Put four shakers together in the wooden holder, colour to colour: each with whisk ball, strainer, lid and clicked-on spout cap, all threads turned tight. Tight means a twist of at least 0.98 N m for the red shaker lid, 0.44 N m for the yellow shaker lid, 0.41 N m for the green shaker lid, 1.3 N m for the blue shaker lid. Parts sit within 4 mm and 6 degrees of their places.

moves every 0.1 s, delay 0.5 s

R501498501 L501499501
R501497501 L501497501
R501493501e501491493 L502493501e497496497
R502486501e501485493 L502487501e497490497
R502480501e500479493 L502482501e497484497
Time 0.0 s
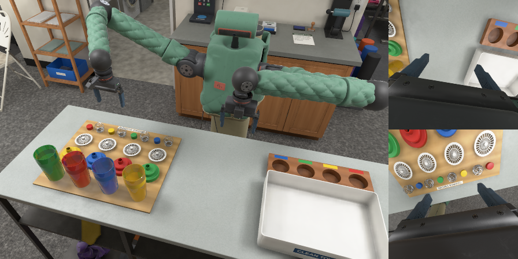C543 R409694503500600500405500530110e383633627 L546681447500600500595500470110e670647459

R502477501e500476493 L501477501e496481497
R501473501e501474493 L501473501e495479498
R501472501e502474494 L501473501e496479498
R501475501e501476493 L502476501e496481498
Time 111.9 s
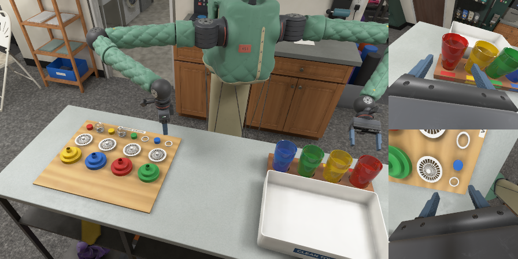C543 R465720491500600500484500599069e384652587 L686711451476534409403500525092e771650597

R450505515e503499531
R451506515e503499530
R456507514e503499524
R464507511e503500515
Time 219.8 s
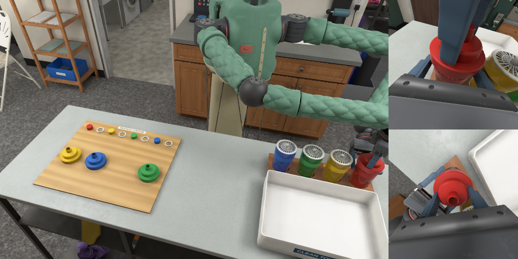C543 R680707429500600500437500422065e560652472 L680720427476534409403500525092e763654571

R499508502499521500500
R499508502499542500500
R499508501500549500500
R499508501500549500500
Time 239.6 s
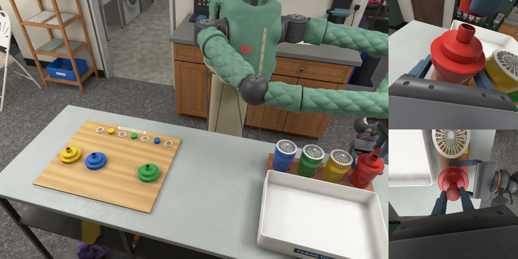C543 R681695429500600500508500600030e561649472 L681721427476534409403500525091e764654571

hold
hold
hold
hold
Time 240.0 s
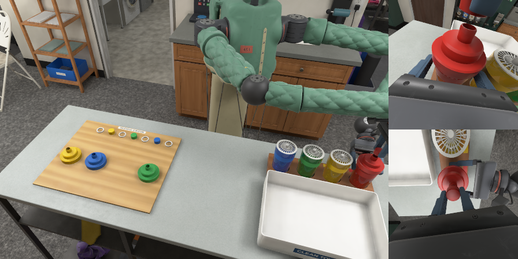C543 R681695429499600500508500600030e561649472 L681721427476534409403500525091e764654571

R498499501
hold
hold
L498497501
hold
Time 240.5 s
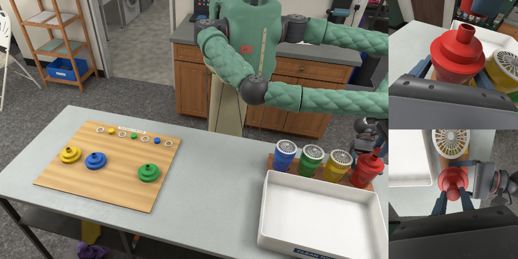C543 R681695429500600500508500600030e560649472 L681721427476534409403500525091e763654571

hold
hold
hold
hold
hold
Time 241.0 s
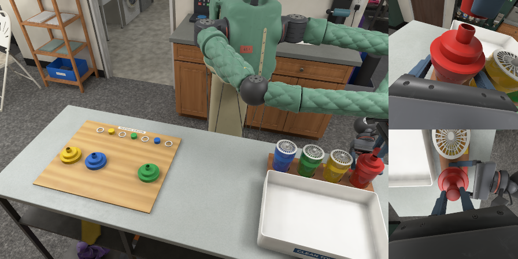C543 R680695429500600500508500600030e560649472 L680720427476534409403500525091e763654571

R498505501
R499513501
R499514501
R499511501
R498509501
R498508502
R498509502
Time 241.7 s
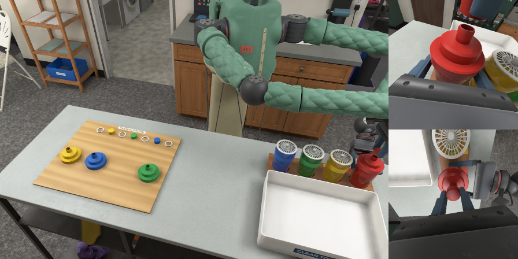C543 R680697429500600500508500600030e560651472 L680720427476534409403500525091e763654571

R498512501
R498513500
hold
hold
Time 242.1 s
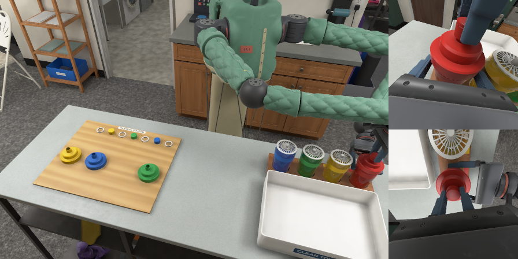C543 R680702429500600500508500600030e560653472 L680720427476534409403500525091e763653571

L499499500
R498511501
R498506501
R498501501500500500515
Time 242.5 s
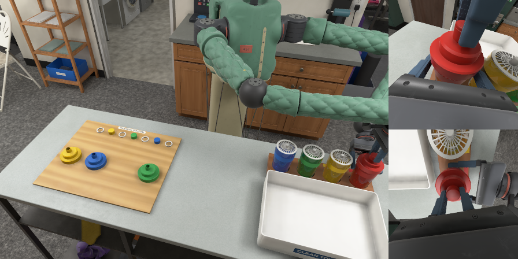C543 R681702429500600500508500600030e561654472 L680720427476534409403500525091e763654571

R498500501
R498498502
hold
R497494503 L498496504
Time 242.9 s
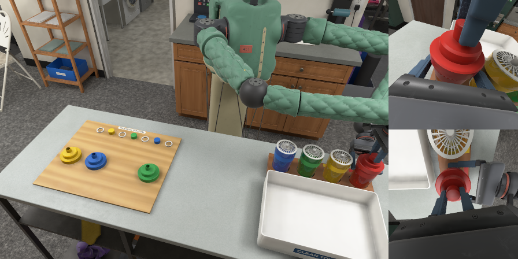C543 R681702429500600500508500600030e561654472 L680721427476534409403500525091e763654570

R497487502 L501494510
R495479502 L504492518
R486476503 L505490525
R473478504500499500537 L506488529
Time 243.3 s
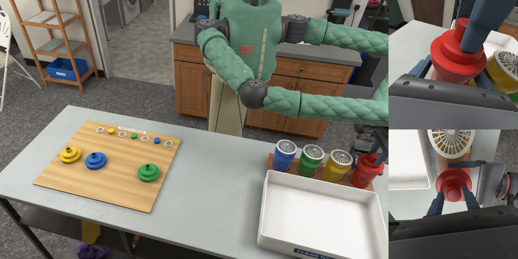C543 R681703429500600500508500600045e560653472 L680721426476534409403500525091e763654571

R459487505500497500500 L504487529
R449497506500495500500 L500488527
R445503506501495500500 L489491523
R444505506501495500500 L478494520
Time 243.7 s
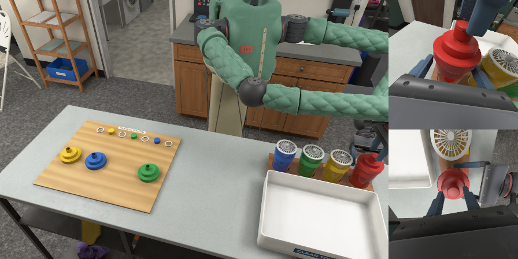C543 R678696430500600500508500600045e557650471 L682718433477534409403500525091e766652578

R446505507501495500500 L464497515
R447505507500495500500e454513499 L456499512e493503471
R447505507500494500500 L457500508e490501467
R445505507501494501500 L462501504
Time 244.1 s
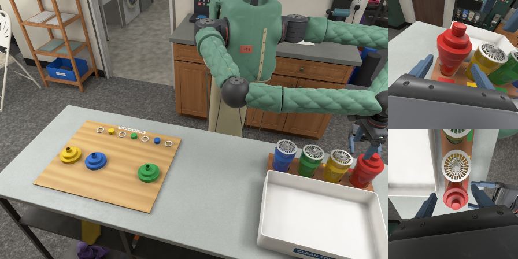C543 R658693432500600499502501600082e535650466 L682714445476534409403500525091e769651588

R445504508501495501500 L472503495
R447503508500495500500 L482504486
R446504507500495500500 L489507481
R445504507501495500500 L492508479
